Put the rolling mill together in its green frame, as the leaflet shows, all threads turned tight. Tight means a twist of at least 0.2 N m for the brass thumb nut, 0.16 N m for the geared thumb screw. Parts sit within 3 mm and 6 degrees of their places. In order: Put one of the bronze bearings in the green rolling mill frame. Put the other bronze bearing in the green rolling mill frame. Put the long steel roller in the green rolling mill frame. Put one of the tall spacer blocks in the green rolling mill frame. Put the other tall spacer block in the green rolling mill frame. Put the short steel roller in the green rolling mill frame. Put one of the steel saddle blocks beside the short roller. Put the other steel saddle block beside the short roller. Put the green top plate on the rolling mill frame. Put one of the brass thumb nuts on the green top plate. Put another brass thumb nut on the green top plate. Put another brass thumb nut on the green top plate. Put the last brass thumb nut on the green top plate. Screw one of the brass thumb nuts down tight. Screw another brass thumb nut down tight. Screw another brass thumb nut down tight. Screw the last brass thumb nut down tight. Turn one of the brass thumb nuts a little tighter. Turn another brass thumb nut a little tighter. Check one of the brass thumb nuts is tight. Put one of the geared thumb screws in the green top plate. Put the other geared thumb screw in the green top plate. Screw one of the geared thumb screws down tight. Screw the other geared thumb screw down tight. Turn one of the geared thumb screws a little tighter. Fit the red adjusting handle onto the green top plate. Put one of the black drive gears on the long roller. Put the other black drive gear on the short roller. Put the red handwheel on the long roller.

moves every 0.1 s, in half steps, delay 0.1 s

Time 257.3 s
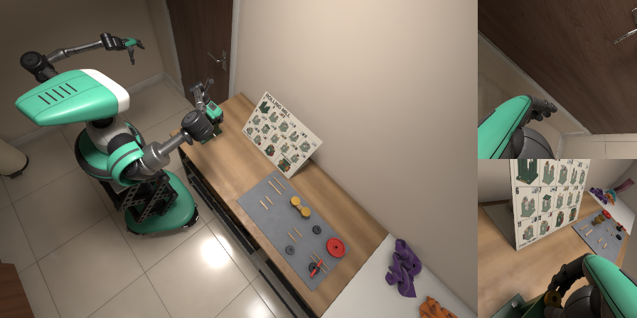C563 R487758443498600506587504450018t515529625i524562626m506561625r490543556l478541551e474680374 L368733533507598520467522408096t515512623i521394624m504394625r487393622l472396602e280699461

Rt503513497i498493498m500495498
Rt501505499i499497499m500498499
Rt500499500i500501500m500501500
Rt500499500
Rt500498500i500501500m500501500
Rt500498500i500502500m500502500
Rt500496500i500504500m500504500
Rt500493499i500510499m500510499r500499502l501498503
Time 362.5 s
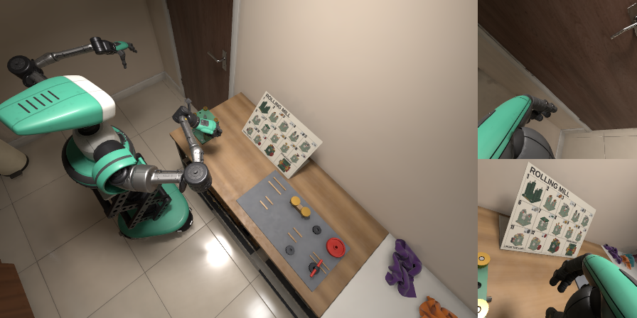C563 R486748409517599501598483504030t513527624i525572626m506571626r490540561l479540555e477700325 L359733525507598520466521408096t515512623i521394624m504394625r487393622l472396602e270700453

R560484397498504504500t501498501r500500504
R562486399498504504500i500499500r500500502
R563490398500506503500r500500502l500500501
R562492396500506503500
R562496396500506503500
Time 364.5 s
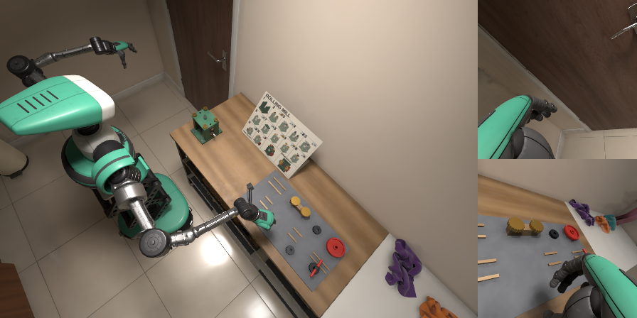C563 R549761301502600500599498485032t515524625i524570626m506570625r490540566l478539559e445714271 L358733525507598520466521408096t515512623i521394624m504394625r487393622l472396602e270699453

R544546427499504501500
R535536443500504500500
R519520471
R507506493
hold
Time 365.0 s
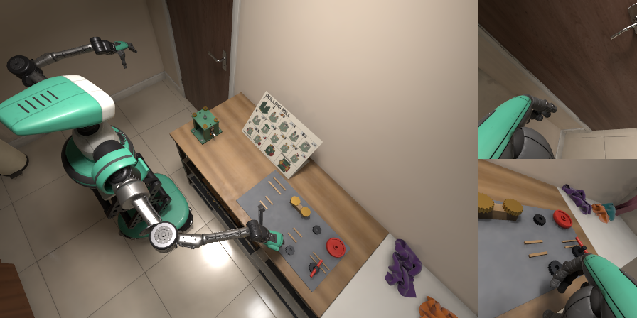C563 R559772284500600500598500482032t515524625i524570626m506570625r490540566l478539559e452713276 L359733525507598520466522408096t515512623i521394624m504394625r487393622l472396602e270699453

hold
hold
hold
hold
R500502503
hold
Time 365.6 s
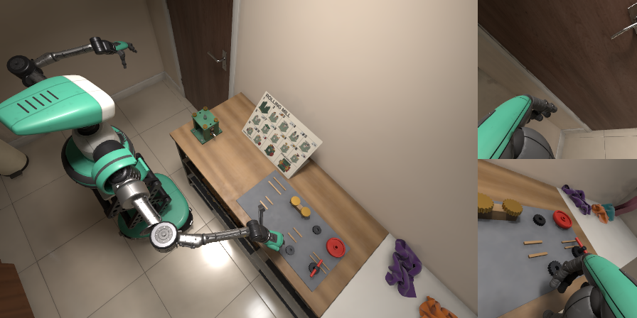C563 R560772284501600500598499482032t515524625i524570626m506570625r490540566l478539559e452713276 L358733525507598520466522408096t515512623i521394624m504394625r487393622l472396602e270699453

hold
hold
B499498502
B498492508
B497483518
B497474527
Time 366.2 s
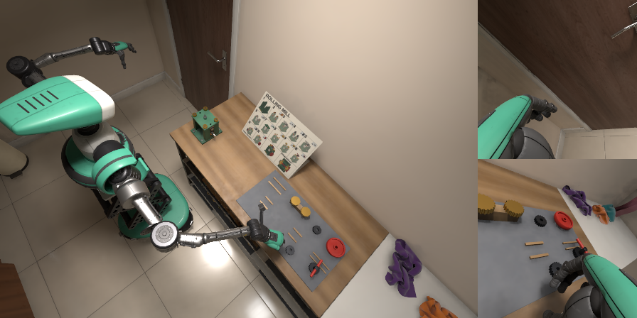C563 R561772285501600499599499483032t515524625i524570626m506570625r490540566l478539559e453713276 L357733524507598520467521408096t515512623i521394624m504394625r487393622l472396602e270699451

B496466534
B495460540
B494456545
B494454548
B494453549
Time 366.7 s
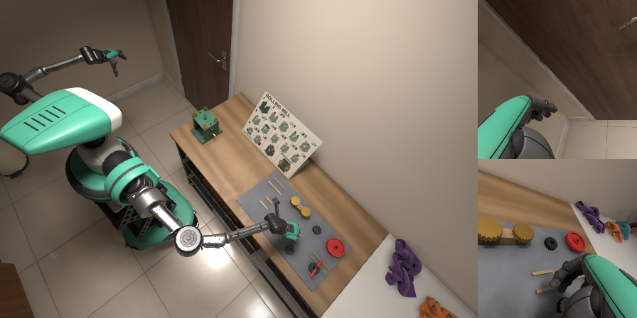C563 R581772296501600500600499496032t515524625i524570626m506570625r490540566l478539559e475713273 L348733506504598521480521404096t515512623i521394624m504394625r487393622l472396602e271699423

B494454548
B495457544
B495463539
B496469532
B497477523
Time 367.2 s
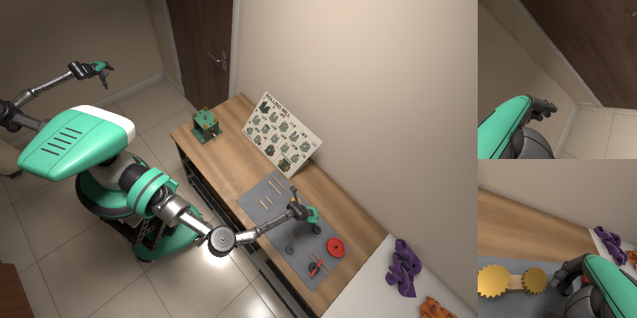C563 R604773314501600500599499513032t515524625i524570626m506570625r490540566l478539559e504713274 L340732482500598522496522402096t515512623i521394624m504394625r487393622l472396602e277699388

B498486514
hold
hold
hold
hold
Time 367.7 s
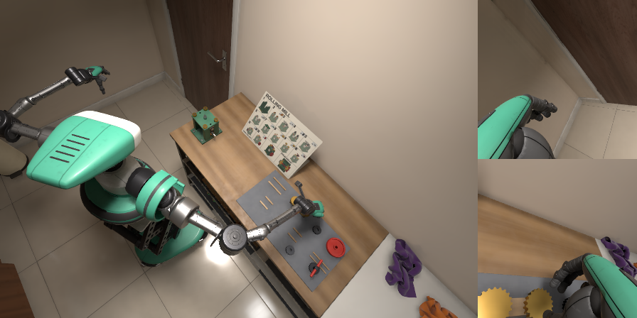C563 R610772320501600500598499518032t515524625i524570626m506570625r490540566l478539559e511713275 L337733475500598522501522402096t515512623i521394624m504394625r487393622l472396602e280699378

hold
R504502499t500499500i500501500
R504502502t500494500i500506500m500506500
Rt500488500i500512500m500511500
R500498503t500485500i500515500m500515500
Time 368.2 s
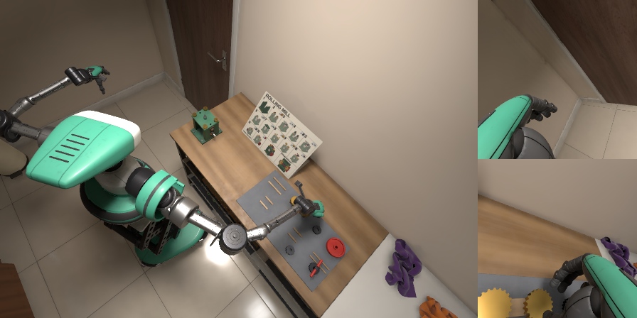C563 R610773320501600500598499518035t515522625i524572626m506572625r490540566l478539559e512713275 L337733475500598522501522402096t515512623i521394624m504394625r487393622l472396602e280699378

Ri500510500
hold
hold
hold
hold
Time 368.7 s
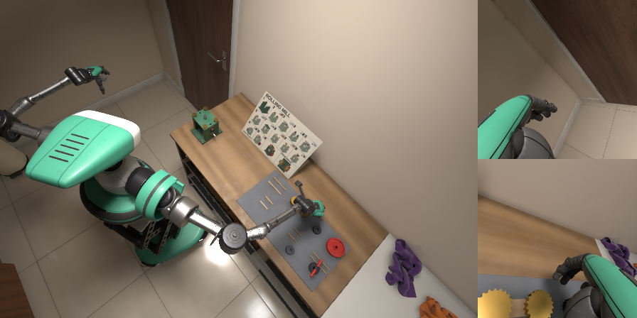C563 R610772321501600500598499518064t515508625i524586626m506586625r490540566l478539559e512713276 L337733475500598521501521402096t515512623i521394624m504394625r487393622l472396602e280699378

R500498500
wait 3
R499518501
R497534500
R499542499
R499542499
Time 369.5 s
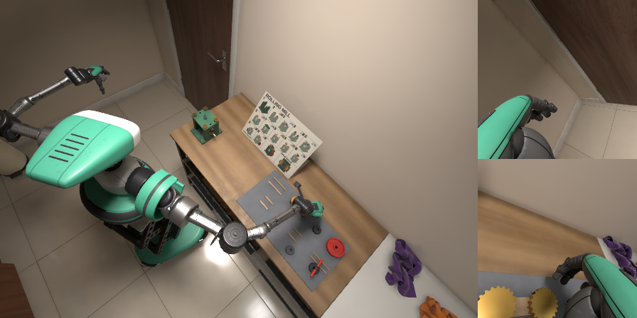C563 R610777321501600500598499518064t515507625i524586626m506587625r490540566l478539559e512713276 L337733476500598521501521402096t515512623i521394624m504394625r487393622l472396602e280699378

R500534500
R500526500
R500512500
R499504499
hold
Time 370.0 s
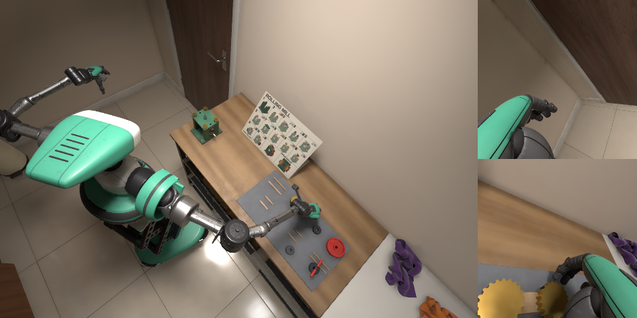C563 R610784321501600500598499518064t515507625i524586626m506587625r490540566l478539559e513713278 L337733476500598521501521402096t515512623i521394624m504394625r487393622l472396602e280699378

hold
Rt500503500i500498500m500497500
Rt500505500i500496500m500495500
Rm500495500
Rt500504500i500496500m500495500
Rt500504500i500495500m500495500
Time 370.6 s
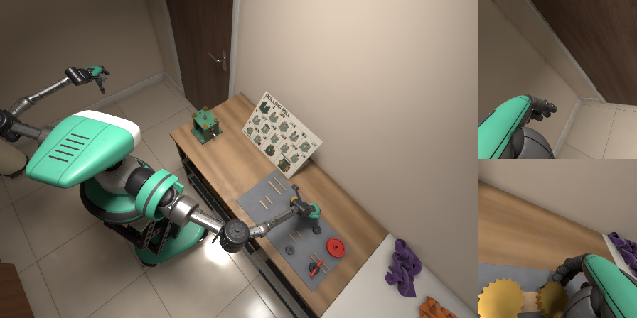C563 R610784321501600500598499518056t515511625i524582626m506582625r490540566l478539559e513713278 L337733476500598521501521402096t515512623i521394624m504394625r487393622l472396602e280699378

Ri500495500m500495500
Rt500504500i500495500m500495500
Rt500504500i500494500m500495500
Rt500499500i500498500m500499500
Rt500507499i499496499m500497499r500500499
Rt501515498i499493499m500493498r500500497l501501498
Rt502521496i499490498m500490497
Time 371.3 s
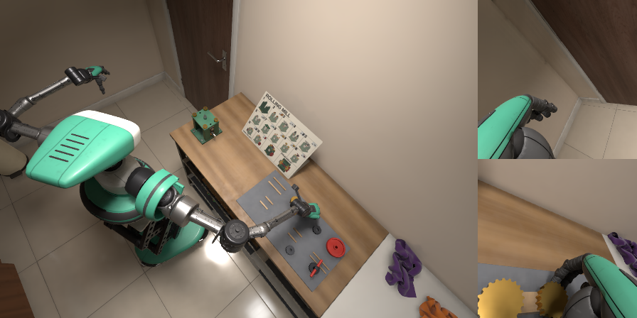C563 R610784321501600500598499518045t515516625i524576626m506575625r490541566l478539559e513713278 L337733476500598521501521402096t515512623i521394624m504394625r487393622l472396602e280699378

Rr500500497l501501497
Rt502521496i499488498m500489497r500500497
Rl500500498
Rr500500497l500500498
hold
R500494500i498489498r499500497l500501498
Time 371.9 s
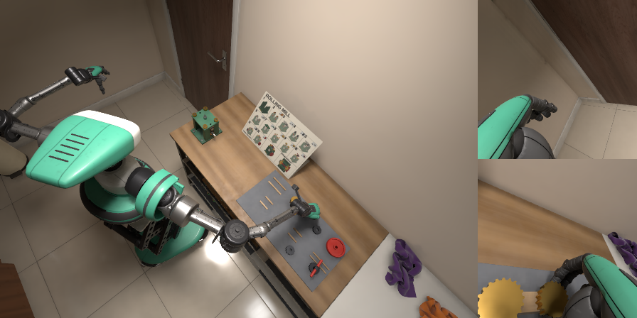C563 R610784321501600500598499518043t515517624i524575625m507574625r491540560l479540555e513713278 L337733476500598522501522402096t515512623i521394624m504394625r487393622l472396602e280699378

R500474500
R497450503500498500500r500501498l500501498
R481430518500488500500
R463418534500476500500
R441422554500460500500r500501499l500501499
